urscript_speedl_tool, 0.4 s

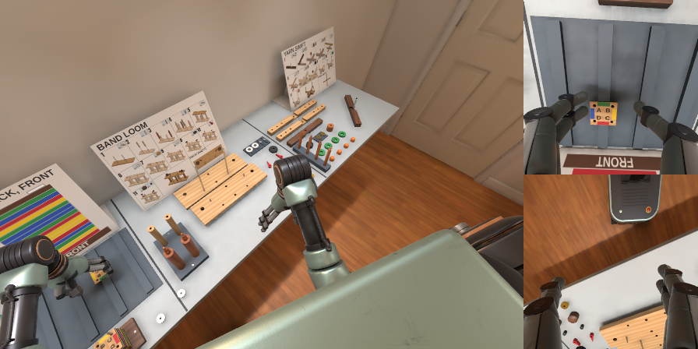R 71 652 323, 0 100 0, -92 0 -38, 126, tips 0 -75 146, 12 74 147, -12 74 147. L -496 723 151, 1 100 -1, -71 0 -70, 63, tips 0 41 146, 12 -39 146, -12 -40 147. Base. Camera 787, 0 80 60, 100 0 0

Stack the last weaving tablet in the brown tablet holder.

speedl(in_tool([0.000, 0.000, 0.000, 0.00, 0.00, 0.00]), a=5) # right
rq_move(0) # right
set_thumb([0.000, 0.000, 0.000]) # right
set_index([0.000, 0.000, 0.000]) # right
set_middle([0.000, 0.000, 0.000]) # right
speedl(in_tool([-0.092, -0.025, 0.029, 0.00, 0.00, 0.00]), a=5) # left
rq_move(126) # left
set_thumb([0.000, 0.000, 0.000]) # left
set_index([0.000, 0.000, 0.000]) # left
set_middle([0.000, 0.000, 0.000]) # left
set_base([0.000, 0.000, 0.000])
